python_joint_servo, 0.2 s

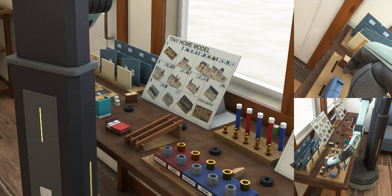R joints -62 52 46 -37 -94 82, 524 575 61, 1 0 -100, 91 -41 1, 47, tips 19 11 149, 19 101 150, 8 53 89, -13 48 80. Torso joints 580. Base. Camera -1121 -893 721, 81 46 -36, 50 -87 2
arm.servo_j([-1.083, 0.911, 0.804, -0.653, -1.641, 1.429])
arm.gripper.move(0.047)
arm.move_thumb(0.019, 0.011, 0.149)
arm.move_index(0.019, 0.101, 0.150)
arm.move_middle(0.008, 0.053, 0.089)
arm.move_ring(-0.013, 0.048, 0.080)
torso.move(0.580)
base.move(0.000, 0.000, 0.000)

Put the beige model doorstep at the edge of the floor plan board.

arm.servo_j([-1.081, 0.904, 0.842, -0.654, -1.664, 1.409])
arm.gripper.move(0.044)
arm.move_thumb(0.019, 0.015, 0.149)
arm.move_index(0.019, 0.098, 0.150)
arm.move_ring(-0.013, 0.048, 0.079)
